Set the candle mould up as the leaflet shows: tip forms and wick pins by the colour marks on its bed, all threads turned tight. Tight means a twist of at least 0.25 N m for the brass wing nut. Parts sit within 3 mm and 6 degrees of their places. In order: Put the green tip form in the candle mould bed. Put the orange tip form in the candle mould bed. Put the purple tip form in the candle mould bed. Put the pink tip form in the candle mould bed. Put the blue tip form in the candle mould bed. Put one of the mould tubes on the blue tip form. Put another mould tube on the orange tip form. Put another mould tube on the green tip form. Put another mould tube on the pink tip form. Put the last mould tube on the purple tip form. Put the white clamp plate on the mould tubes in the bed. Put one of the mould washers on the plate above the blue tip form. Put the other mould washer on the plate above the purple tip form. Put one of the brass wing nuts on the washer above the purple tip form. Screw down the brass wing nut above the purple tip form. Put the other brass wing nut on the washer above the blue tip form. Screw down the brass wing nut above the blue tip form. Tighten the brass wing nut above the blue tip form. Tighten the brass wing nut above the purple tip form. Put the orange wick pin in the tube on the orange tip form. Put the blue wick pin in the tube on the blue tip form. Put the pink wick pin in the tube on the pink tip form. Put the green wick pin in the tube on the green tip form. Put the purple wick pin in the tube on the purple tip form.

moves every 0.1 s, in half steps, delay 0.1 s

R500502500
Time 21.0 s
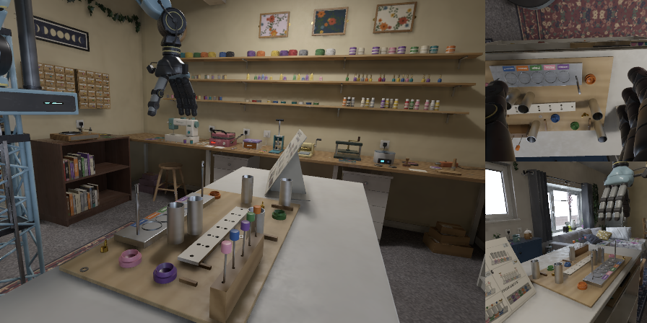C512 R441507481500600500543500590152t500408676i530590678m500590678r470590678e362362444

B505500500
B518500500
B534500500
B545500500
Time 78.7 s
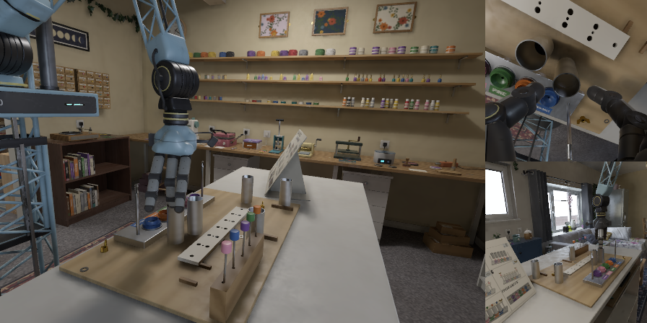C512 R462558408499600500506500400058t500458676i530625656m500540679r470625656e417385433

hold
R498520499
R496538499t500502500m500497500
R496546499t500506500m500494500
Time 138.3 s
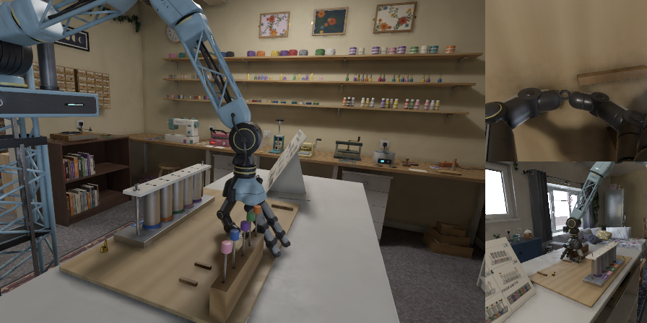C512 R506589417500600500584500446008t500482657i530618663m500514659r470619661e441425426

Ri500492505
Ri500492505r500492506
hold
R498502501i500492505r500492505
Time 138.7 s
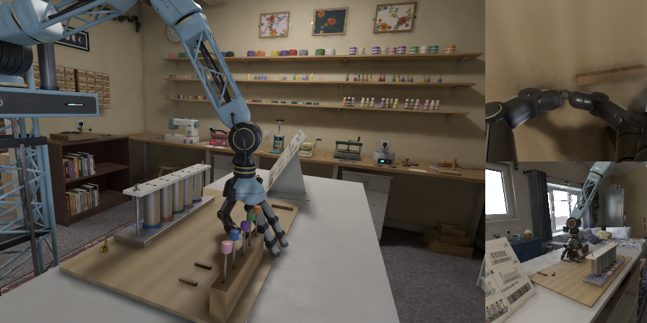C512 R506589416501600499584499446008t500482657i530613666m500513660r470616664e441425427

R496494501
R496484501i500492505r500492505
R496474501i500492505r500492505
R495460511i500492504r500494504
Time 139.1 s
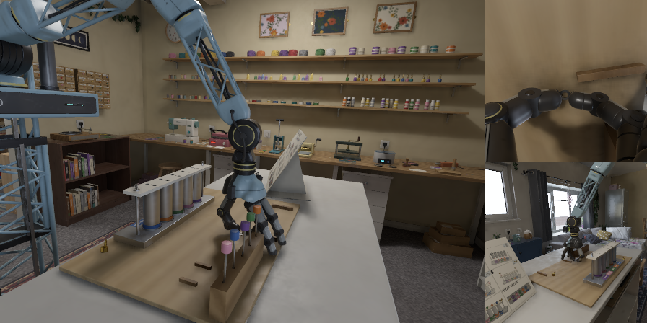C512 R506587416501600500584499446008t500482658i530606670m500513660r470608669e440423427

R486444527502498501500i500495503r500494504
R473440548500496500500r500495503
R462444566499494502500
R456450577499492502500
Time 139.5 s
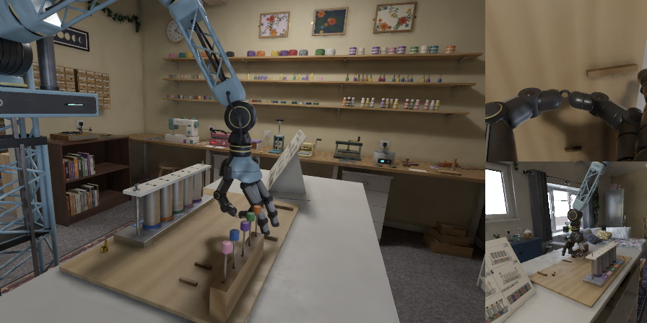C512 R502575424501600500585499448008t500482658i530601674m500513660r470602673e436413430

R456450579499492502500
R454450578501492502500
R453452580501492502500
R453452580500492500500
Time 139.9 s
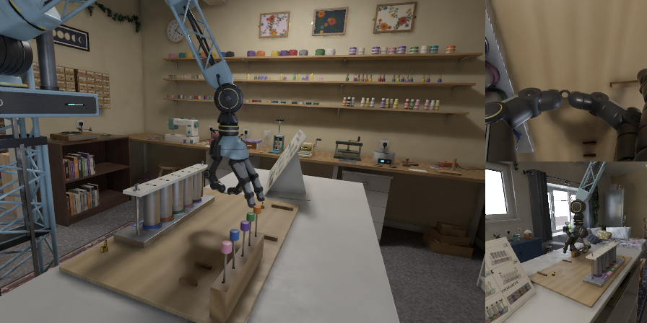C512 R492564440500600500588500453008t500482658i530600674m500513660r470601673e429400440

R455450581500494500500
R455450581501494502500
R454452578501492502500
R454452578499492502500
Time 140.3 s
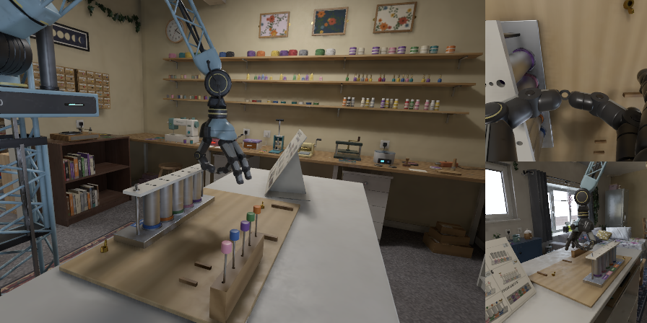C512 R482553457501600500590500457008t500482658i530600674m500513660r470601673e420388450

R453452580499492502500
R453456580501492502500
R456464579502494501500
R465486563500494500500
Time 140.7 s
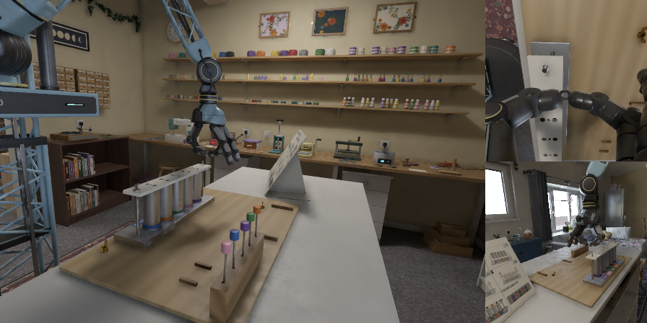C512 R472543474500600500593500463008t500482658i530600674m500513660r470601673e410379459

R479518536499496502500
R492532512
hold
R500504500
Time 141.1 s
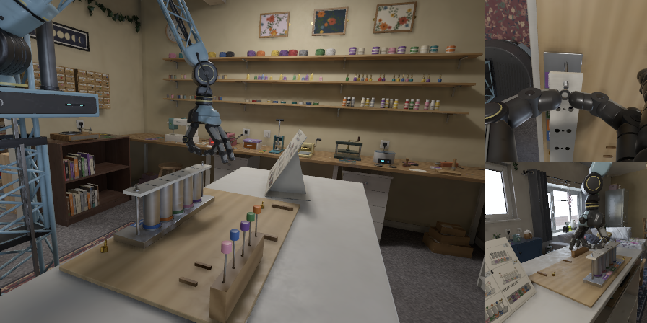C512 R469545481500600500594500465008t500482658i530600674m500513660r470601673e408378465

hold
hold
hold
R502512501
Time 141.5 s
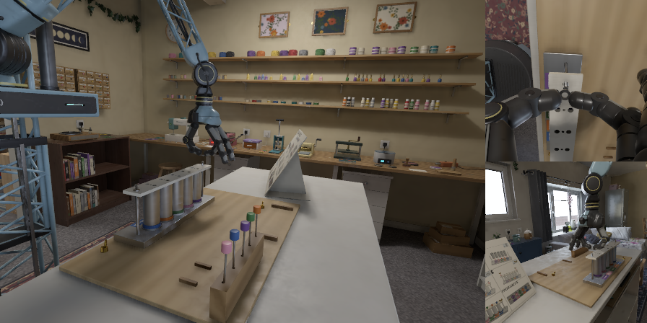C512 R469545481500600500594500465008t500482658i530600674m500513660r470601673e408378465

R504524501
R502526499
R499518496
R497512495
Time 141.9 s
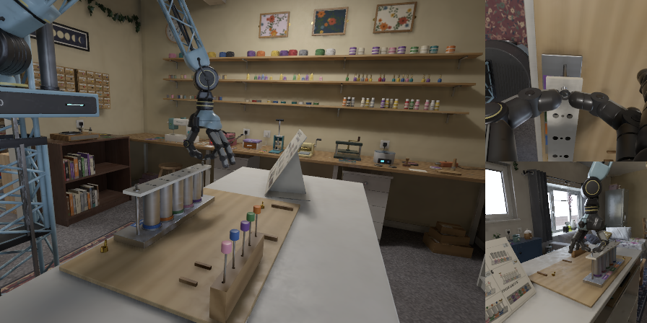C512 R469549481500600500594500465008t500482658i530600674m500513660r470601673e411381465

R497512495
R499512498
R501512498
R500518500
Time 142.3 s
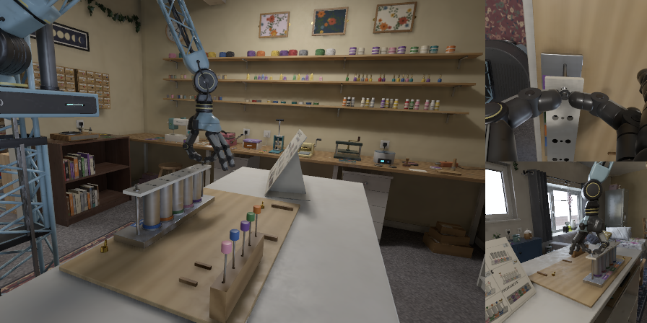C512 R469551480500600500594500465008t500482658i530600674m500513660r470601673e412382465

R500522500
R500516500
hold
hold
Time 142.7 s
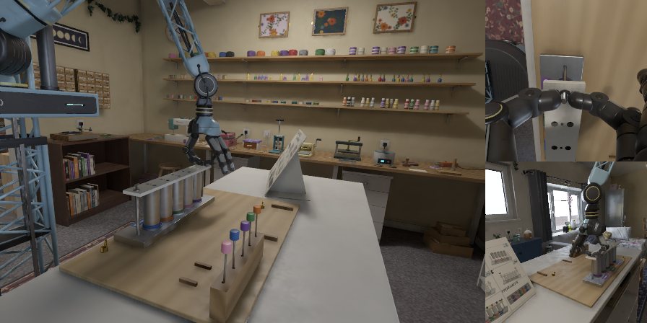C512 R469554480500600500594500465007t500482658i530600674m500513660r470601673e414384466

Rt500502499m500498499
R500500500t500500499m500499500
Rt500499500m500501500
hold
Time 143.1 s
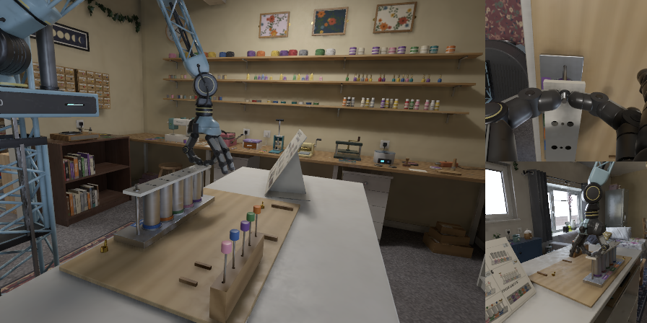C512 R469554480500600500594500465007t500482657i530600674m500513660r470601673e414384466

Rt500498500m500502500
Rt500498500m500502500
Rt500495500i500504498m500506500r500504498
Rt500497500i500514491m500506500r500514492
Ri500516490r500516490
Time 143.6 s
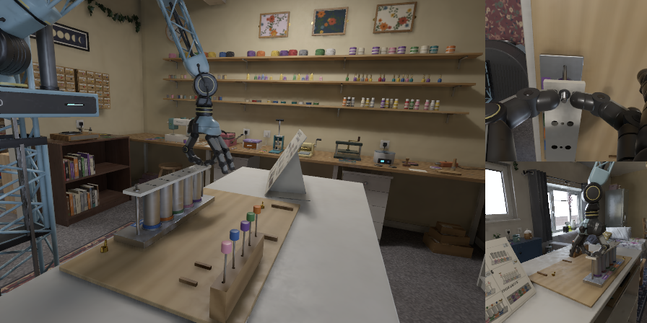C512 R469554480500600500594500465013t500479658i530601674m500516660r470601673e414384466

Ri500516489r500515489
Ri500512491r500511491
Rr500508493
Ri500504496
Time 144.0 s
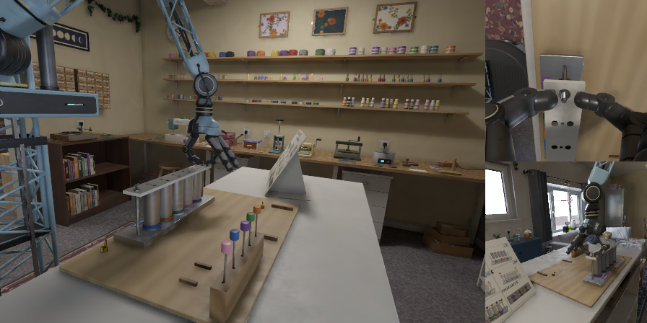C512 R469554480500600500594500465019t500477657i530620661m500520660r470619661e414384466

Ri500502498
Rr500501499
Rt500499500m500501500
R500486500t500497500m500504500
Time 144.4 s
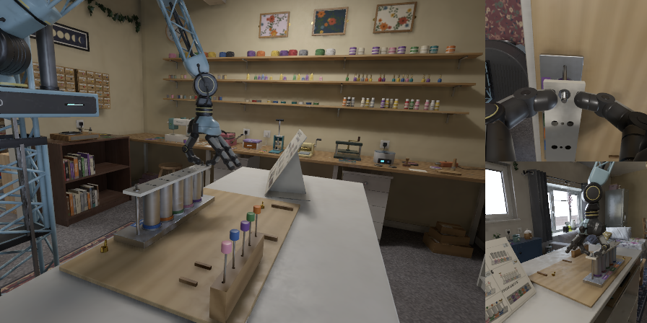C512 R469554480500600500594500465020t500477657i530624658m500520660r470624657e414384466

R502466499
R520456496500502500500
R547460491500506500500
R575492487500508500500t500499500
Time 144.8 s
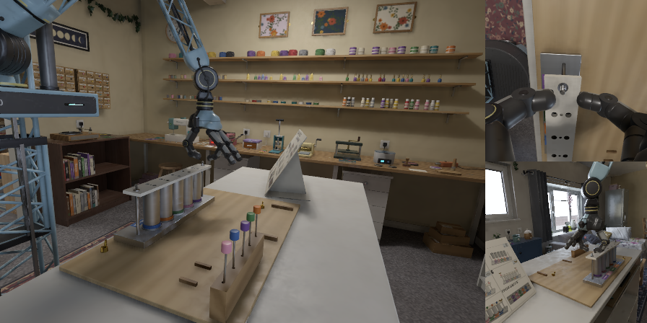C512 R470548480500600500593500464026t500475658i530624657m500524660r470624657e411381464

R588530484500508500500
R592556484500508500500
R594560484500508500500
R592560484501510498500
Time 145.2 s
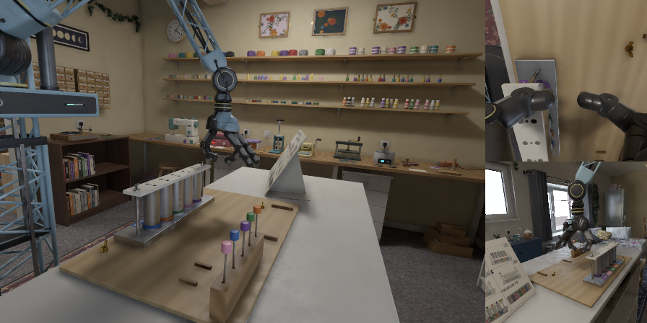C512 R488551477500600500591500459027t500474657i530624657m500524660r470624657e419390463

R592560484501510498500
R592560484501510498500
R592560484501508498500
R587564486499508496500
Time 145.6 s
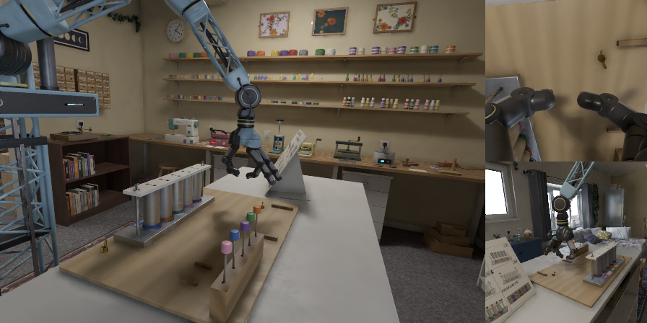C512 R508564474499600500588501452027t500474657i530624657m500524660r470624657e432408462

R579568486499508496500
R555566491
R526558495501502498500
R507538498
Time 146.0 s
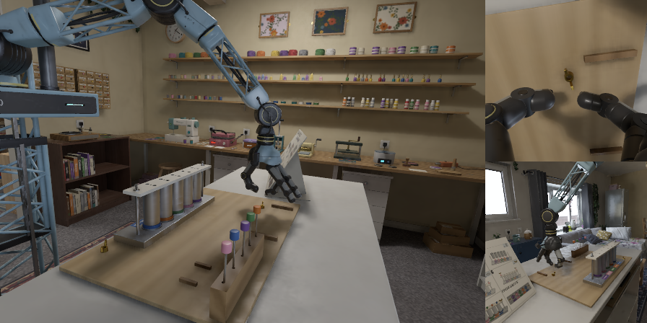C512 R524577471499600500585501448027t500474657i530624657m500524660r470624657e442427462

R500516500
hold
hold
R499520502
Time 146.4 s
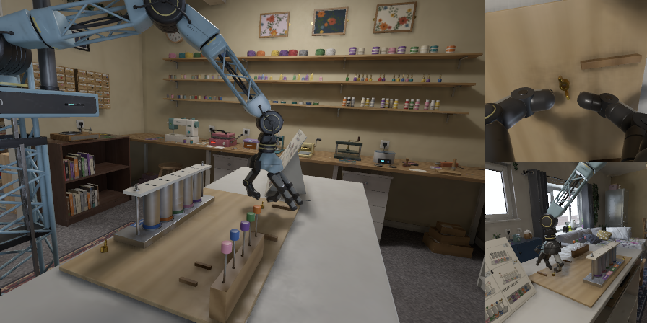C512 R525582471500600500585500448027t500474657i530624657m500524660r470624657e443431461

R499538504
R497544503
R499532502
R498518499
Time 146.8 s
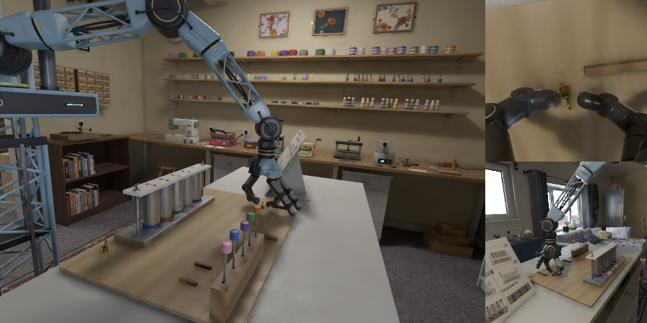C512 R525588472500600500585500448027t500474657i530624657m500524660r470624657e444436462

hold
hold
Rt500502501m500499501
Rt500505501m500496501
hold
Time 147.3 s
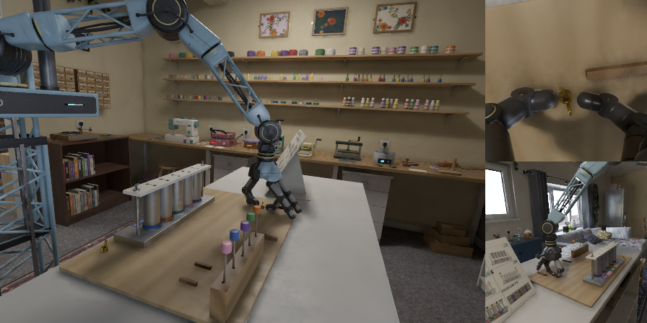C512 R524589472500600500585500448026t500475658i530624657m500524660r470624657e445437462

Rt500504500m500495500
Rt500503500m500495500
Rt500503500m500495500
Rt500503500m500495500
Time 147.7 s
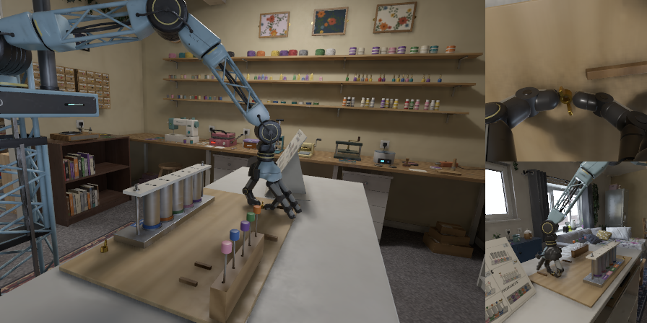C512 R524589472500600500585500448015t500479658i530624657m500518660r470624657e445437462

Rt500503500m500495500
Rt500500499m500498499
Rt500502498i500497503m500495497r500497503
Rt500504497i500493506m500492495r500494505
R500504500i500493506r500492506
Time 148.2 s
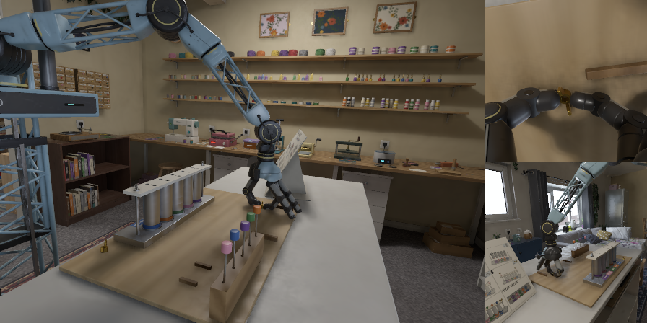C512 R524590472500600500585500448011t500480657i530623658m500515660r470623658e445437462

Rt500505498i500492506m500491496r500492506
Ri500492506r500492506
Rt500506498i500492506r500492506
Ri500492506r500492505
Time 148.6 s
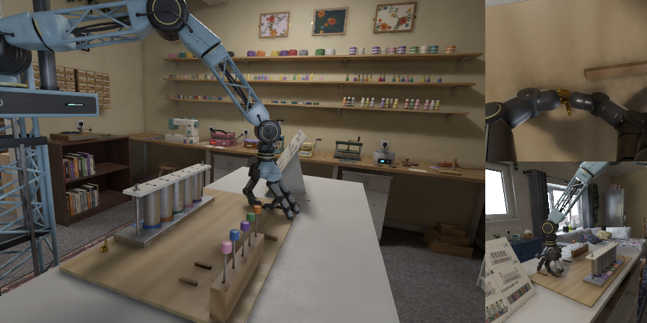C512 R525589471501600500585499448010t500481657i530617663m500514659r470617663e444437462

Ri500492506m500491496r500492505
R498504499i500492505r500492505
R498490499i500492505r500492505
R496472501i500492505r500492505
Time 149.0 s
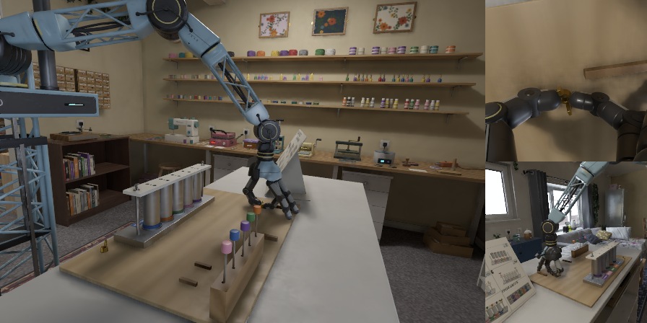C512 R525589471501600499585498448009t500481657i530613667m500514660r470612666e444436463

R494448500i500492505r500492505
R487430500i500492505r500493504
R465426504i500493504r500493504
R443434508r500493504
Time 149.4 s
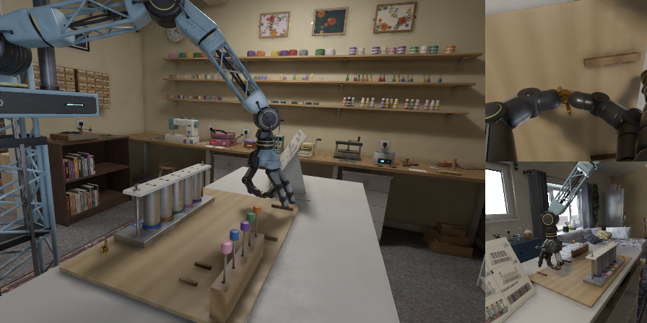C512 R523577472501600500585499448009t500481657i530602673m500514660r470602672e442428462

R428440512e459410498
R419444514i500497501r500496502
R414446514
R413448514
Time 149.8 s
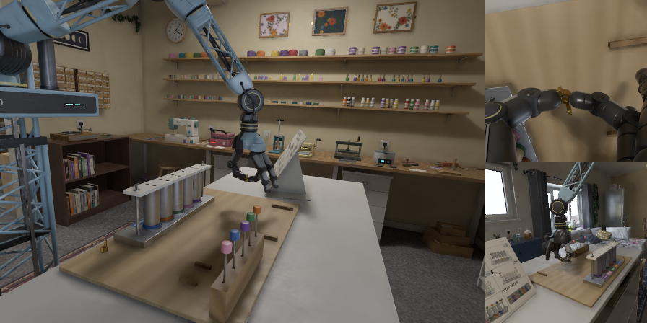C512 R507564474501600500585499448009t500481657i530598675m500514660r470596676e433409462

R414448514i500497501
R415448512
R415448512
R414448514
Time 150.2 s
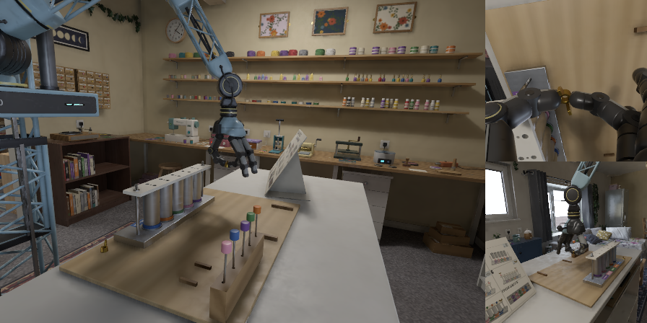C512 R489552477501600500585499448009t500481657i530595676m500514660r470595676e421392464

R414448514
R421454512
R443478510
R465504506
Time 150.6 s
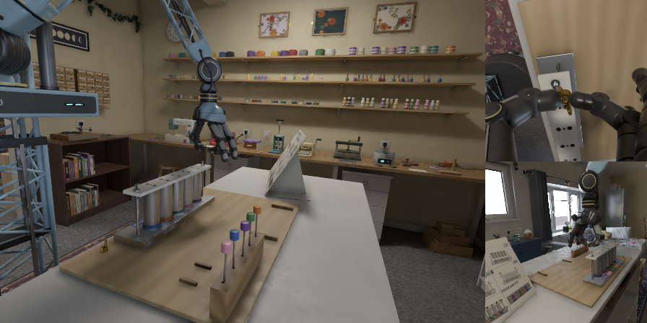C512 R471542480501600500585499448009t500481657i530595676m500514660r470595676e408378465

R485512502
hold
R500502500
hold
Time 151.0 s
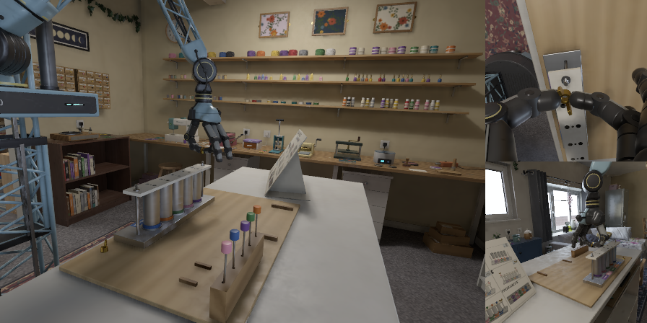C512 R468543480500600500585500448009t500481657i530595676m500514660r470595676e406377466

hold
hold
R501514498
R501530498
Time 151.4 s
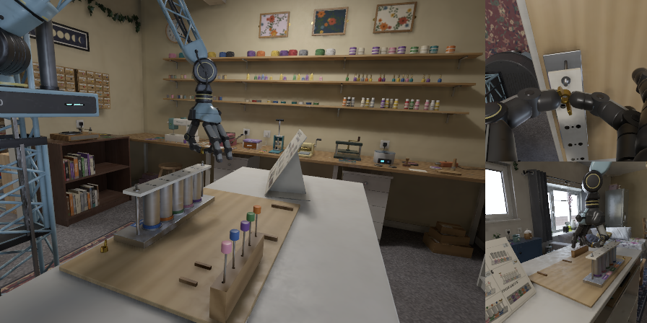C512 R468543481500600500585500448009t500481657i530595676m500514660r470595676e406377466

R502536499
R500534500
R498528499
R500522500
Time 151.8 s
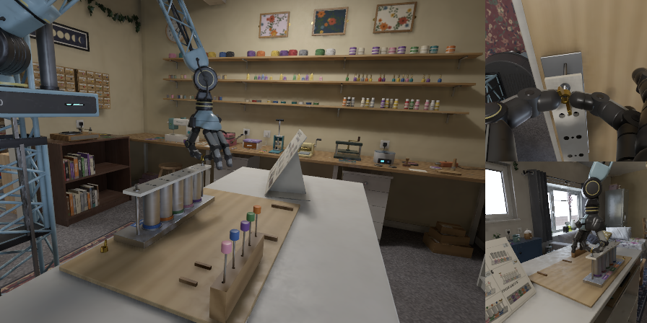C512 R469550480500600500585500448009t500481657i530595676m500514660r470595676e410381467

R500520500
R498518499
hold
R500510500
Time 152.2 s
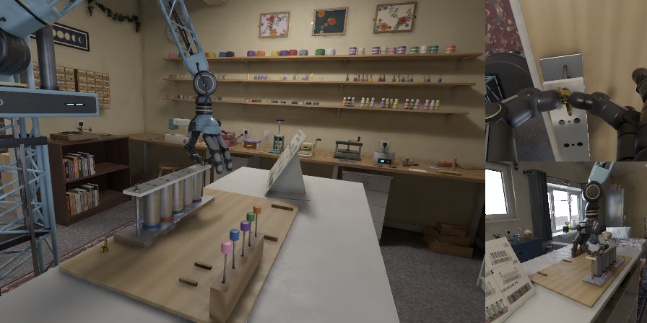C512 R469553480500600500585500448010t500481657i530595676m500514660r470595676e413383467

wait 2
R501504498t500504499m500493497
Rt500501500m500497499
Rt500499500m500501500
hold
R500504500t500499500m500501500
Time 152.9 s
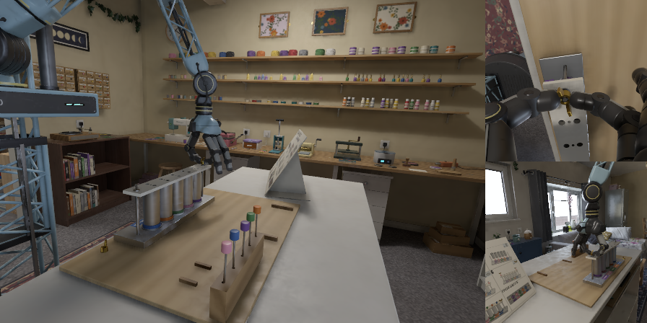C512 R469553480500600500585500448011t500480657i530595676m500515659r470595676e413383467

Rt500499500m500501500
Rt500497500m500503500
Rt500495500m500504500
hold
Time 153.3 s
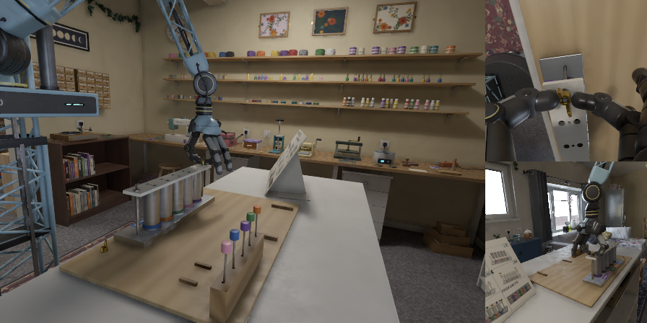C512 R469553480500600500585500448016t500478657i530595676m500517659r470595676e413383468

Rt500498500i500511494m500503500r500511494
Rt500501500i500517491r500517491
Rt500501501i500517490m500502501r500517490
R503492497t500497501i500515490m500505501r500515490
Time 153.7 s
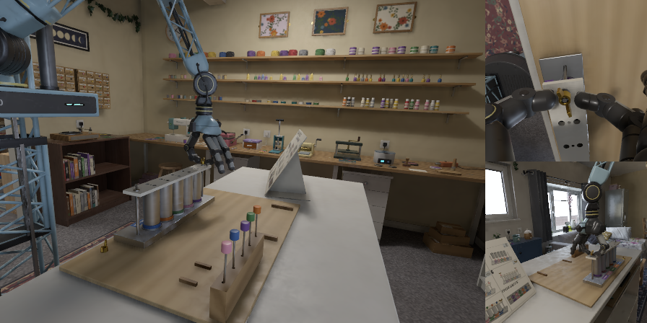C512 R469553480500600500585500448021t500476657i530607670m500521659r470608669e413383468

R506484495t500493501i500513490m500508501r500513490
R506478495t500490500i500510492m500511500r500510492
R506480495t500488503i500507495m500512502r500506495
R508486494t500488508i500504497m500512507
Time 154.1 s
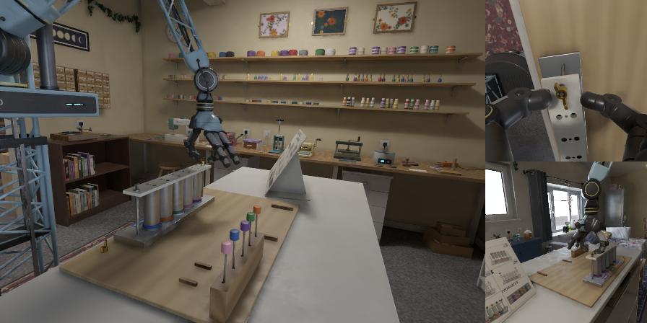C512 R470549480500600500585500448038t500469658i530622659m500530660r470622659e411382467

R508492494t500488512m500510511
R506496495t500490512m500509512
R506500495
R507502496
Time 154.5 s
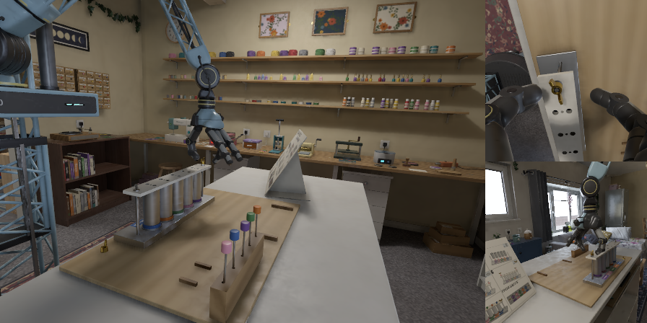C512 R471548479500600500585500448066t500455671i530625657m500544673r470624657e411381466

R508502494t500496503
R507502496t500500499
R509502498t500502499
R521502508
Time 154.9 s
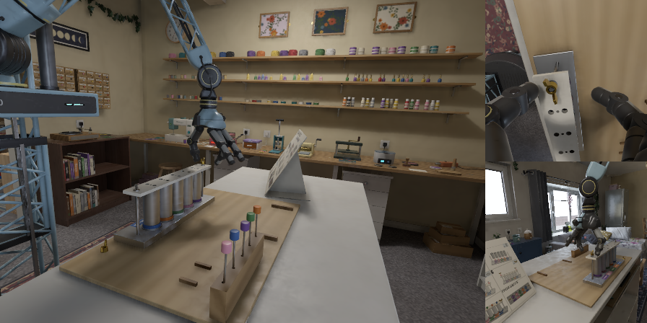C512 R473547478500600500585500448070t500451674i530625657m500545675r470624657e411381465

R535502515t500502499
R544502505
R546502486
R531502465
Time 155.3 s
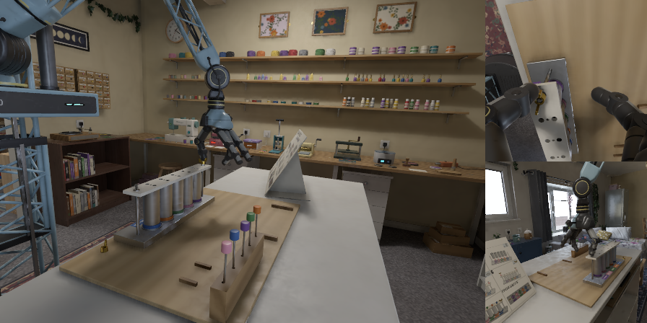C512 R480548479500600500585500448070t500451673i530625657m500545675r470624657e414384466

R512502451501500498500
R489502453t500504500
R465502456
R452502480t500502500
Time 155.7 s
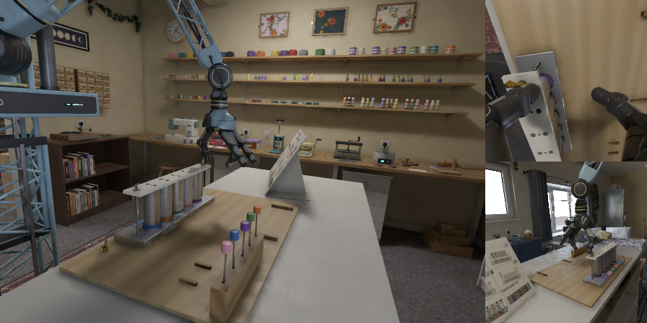C512 R482548471500600500585500447067t500454673i530625657m500545675r470624657e415384461

R450504506
R462504530t500498500
R479504544
R501502546t500496500
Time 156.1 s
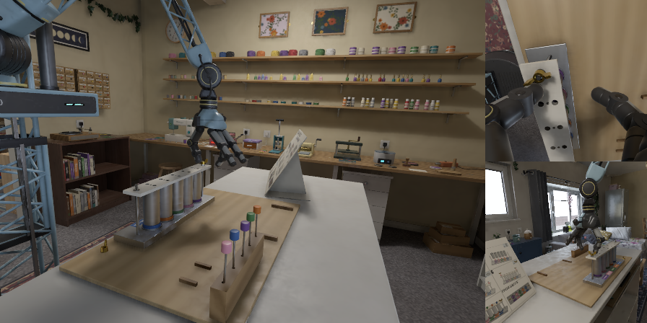C512 R473548473501600500585500448064t500457673i530625657m500545675r470624657e412381461

R523502542t500495500
R541502523t500496500
R548502502t500498500
R540502476
